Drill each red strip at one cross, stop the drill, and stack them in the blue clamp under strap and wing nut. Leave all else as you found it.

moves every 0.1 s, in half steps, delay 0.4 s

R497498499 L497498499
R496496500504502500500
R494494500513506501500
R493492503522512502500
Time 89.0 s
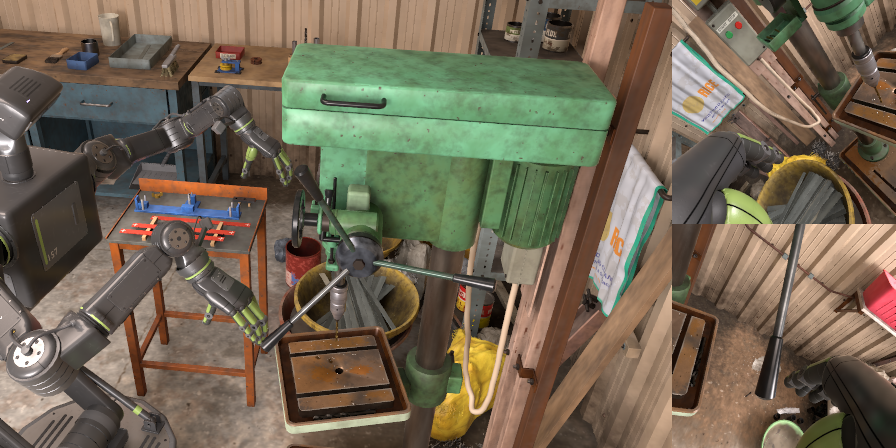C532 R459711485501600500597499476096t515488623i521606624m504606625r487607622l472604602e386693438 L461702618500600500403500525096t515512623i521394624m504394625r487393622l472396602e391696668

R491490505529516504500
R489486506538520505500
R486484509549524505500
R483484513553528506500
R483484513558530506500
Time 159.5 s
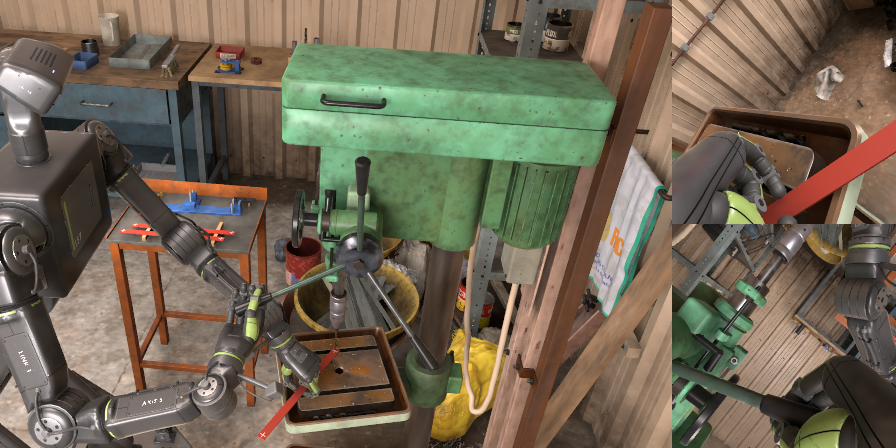C532 R469695493512422562517563576000t518553619i521560625m505544622r488547621l472550609e384735444 L490792514502600503413500549007t517469606i518438608m506456567r490459560l478460554e414726575

R503520497497500499500t502521487r500499500l501500500
R503520497497500499500
R503522497497502499500t503521487l499501500 Lr500499499
R505522496499502498500r500501501l499500500
R505522496m501498498l501500500
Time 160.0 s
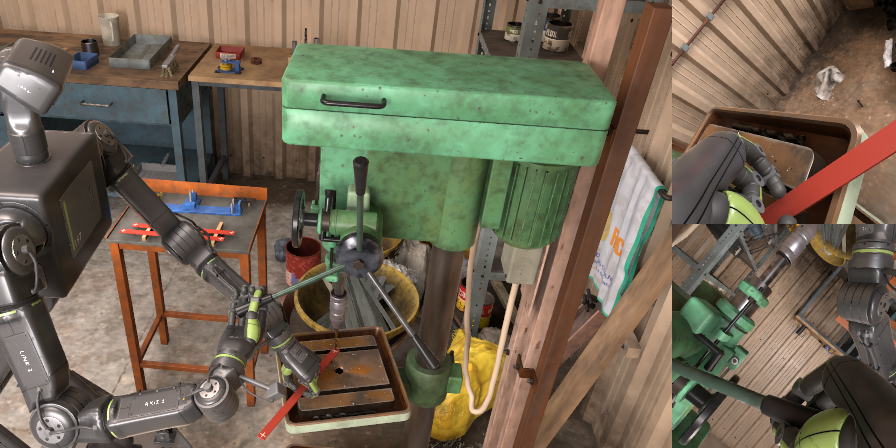C532 R469696493509422562519562576000t517553619i520560625m504543622r488546620l471550609e385735445 L490792514502600503413500549007t517469607i518438608m506455563r490458557l478458551e414726575

R505522496497500499500r500502501
R505524496m500498499
R507524495497502499500
R507524495r500499499l501499500
R506524493499500498500
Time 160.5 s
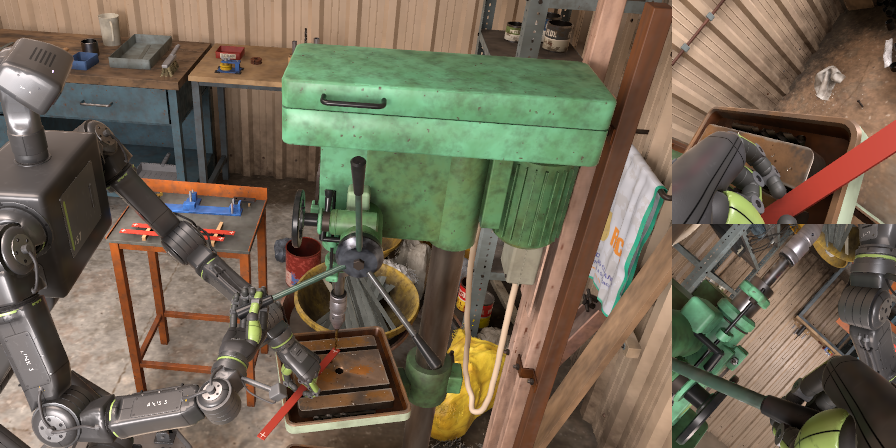C532 R469697493507422562521562576000t517553619i520560625m505543621r488546620l471551609e385735446 L490792514502600503413500549007t517469607i518438609m506455563r490457556l478458551e414726575

R506524493
R507524495498502501500r500499500
R507524495497502499500
R506524493
R507524495r500501500l501500500
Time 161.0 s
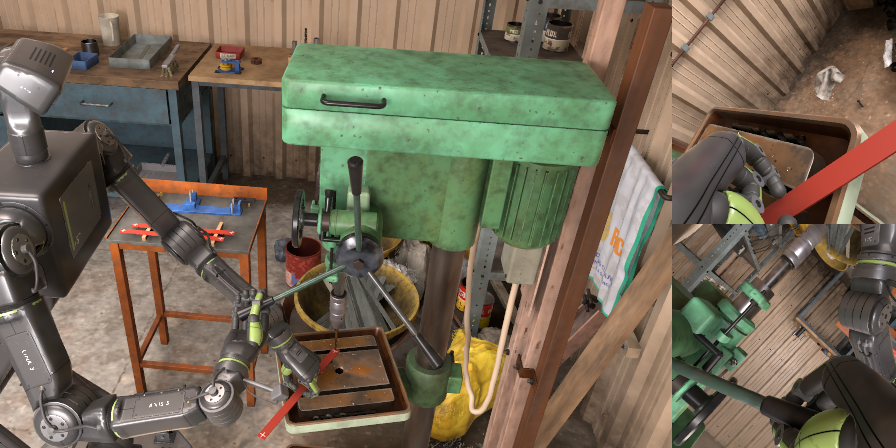C532 R470698493505422562522561576000t517552619i520559625m504543621r488546620l472551609e386735446 L490792514502600503413500549007t517469606i518438609m506455563r490457556l478458551e414726575

Rr500502501
hold
R504520494r500499500
Rr500499499
hold
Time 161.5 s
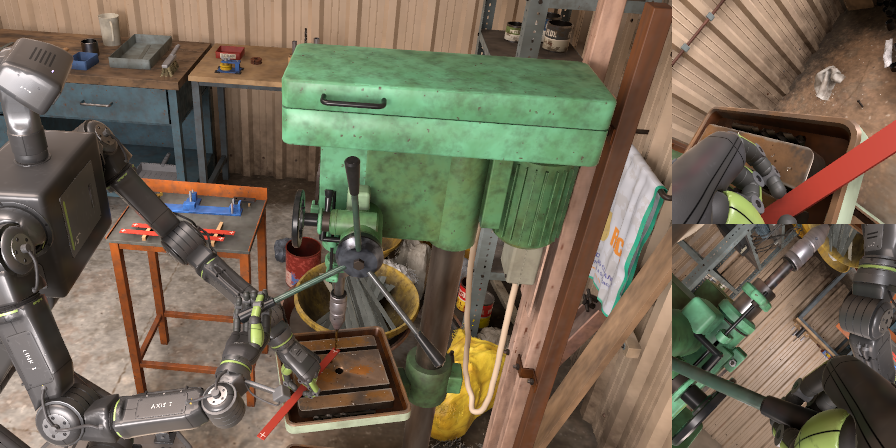C532 R470699493503422562524561576000t517552619i520559625m504542621r488546620l472551609e387735447 L490792514502600503413500549007t517469606i518438609m506455563r490457556l478458551e414726575

Rr500501500
Rr501500500
R502516495r500499500
R502516495498500501500
R502516495497500499500
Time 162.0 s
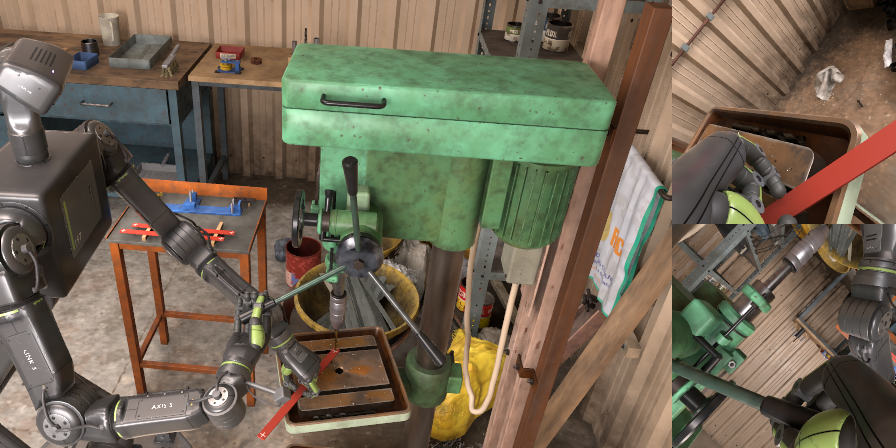C532 R471699493503422562524561575000t517552619i520559625m504542621r488546620l472551609e387735447 L490792514502600503413500549007t517469606i518438609m506455563r490457556l478458551e414726575

R502516495r500501500
R504518494498502501500r500502501
R504518494500502500500r500501500
Rr500499500
R504518494498500501500
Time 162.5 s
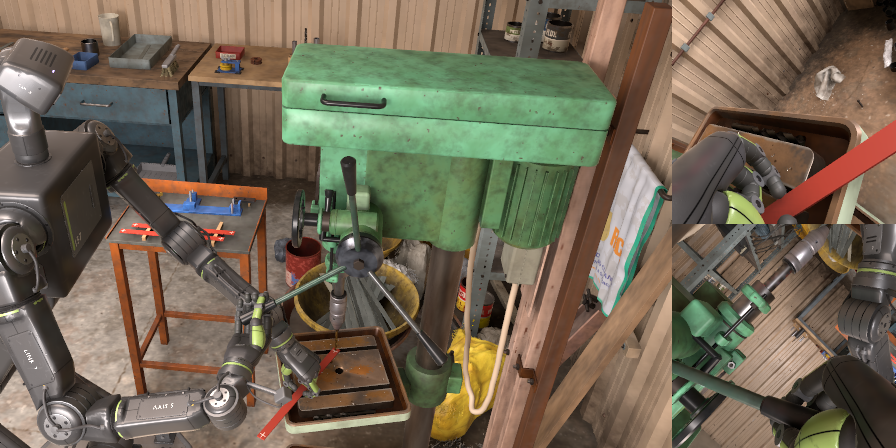C532 R471700493503422563524561575000t517552619i520559625m504542621r488546620l472551609e387735447 L490792514502600503413500549007t517469606i518438609m506455563r490457556l478458551e414726575

hold
R504518494498502501500r500501500
R504518494497502499500r500502501 Lt500496498i501508496
Rr500501500
Rr500499500
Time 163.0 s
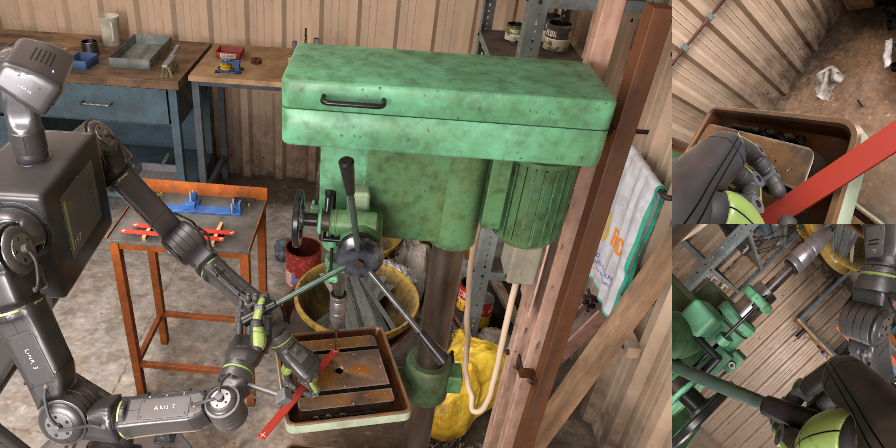C532 R471700493502422562525561576000t517552619i520559625m504542621r488546620l472551609e387735447 L490792514502600503413500549007t517469606i518438609m506455563r490457556l478458551e414726575

R504518494
hold
R504518494497502499500r500502500
hold
R504518494500500500500r500501500
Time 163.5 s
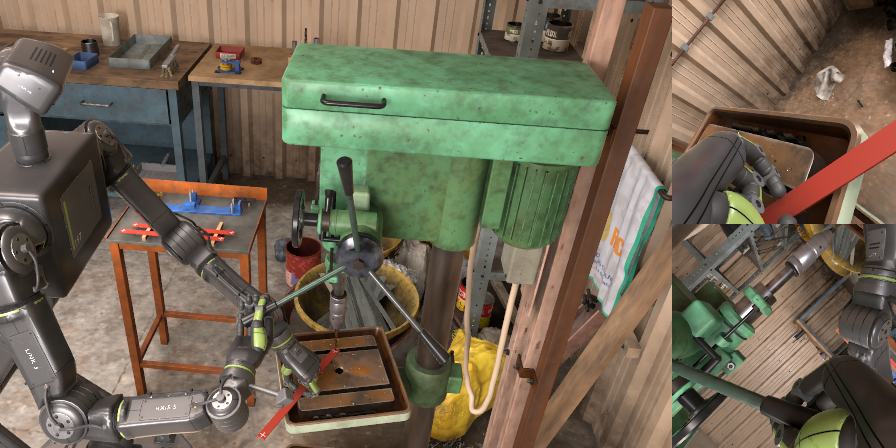C532 R471701493501422563526561575000t517552619i520559625m504542621r488546621l472551609e388735448 L490792514502600503413500549007t517469607i518438609m506455563r490457556l478458551e414726575

Rr500498499
R504518494498502501500
hold
R504518494498500501500
hold
